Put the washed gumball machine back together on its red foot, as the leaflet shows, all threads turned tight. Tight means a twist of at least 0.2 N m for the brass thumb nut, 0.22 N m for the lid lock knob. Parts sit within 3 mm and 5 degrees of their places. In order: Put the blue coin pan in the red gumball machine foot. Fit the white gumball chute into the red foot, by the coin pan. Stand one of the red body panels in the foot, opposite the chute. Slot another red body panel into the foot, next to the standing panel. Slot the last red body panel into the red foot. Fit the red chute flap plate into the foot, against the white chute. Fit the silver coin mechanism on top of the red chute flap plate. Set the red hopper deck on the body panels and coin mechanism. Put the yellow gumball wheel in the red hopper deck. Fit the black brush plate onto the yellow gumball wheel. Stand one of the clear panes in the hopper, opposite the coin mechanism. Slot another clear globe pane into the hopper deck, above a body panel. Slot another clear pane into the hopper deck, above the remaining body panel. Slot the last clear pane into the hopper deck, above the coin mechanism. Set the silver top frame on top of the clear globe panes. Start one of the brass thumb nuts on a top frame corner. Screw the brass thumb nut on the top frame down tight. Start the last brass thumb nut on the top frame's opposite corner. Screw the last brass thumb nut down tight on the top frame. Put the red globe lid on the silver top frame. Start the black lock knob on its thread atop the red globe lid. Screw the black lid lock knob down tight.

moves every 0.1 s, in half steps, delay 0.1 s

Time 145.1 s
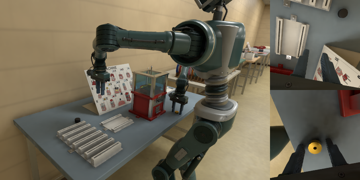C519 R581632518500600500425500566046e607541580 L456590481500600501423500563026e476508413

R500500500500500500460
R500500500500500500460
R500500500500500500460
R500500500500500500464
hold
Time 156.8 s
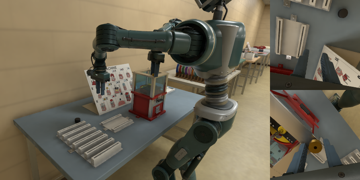C519 R532561491500600500535500406036e565491557 L456590481500600501423500563026e476508413

hold
R500500500500500500464
hold
hold
hold
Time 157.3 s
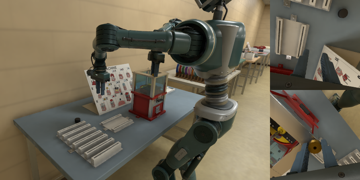C519 R532561491500600500535500406026e565491557 L456590481500600501423500563026e476508413

hold
hold
R498500501500526500500
R498500501500572500500e501480492
R498500501500606500500
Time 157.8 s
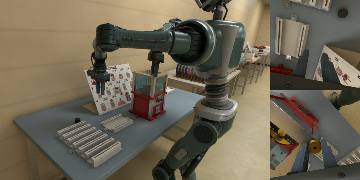C519 R532561491500600500521500402026e565491557 L456590481500600501423500563026e476508413

R498500501500618500500
R498500501500620500500
R500500500500620500500
R500500500501620502500e503472487
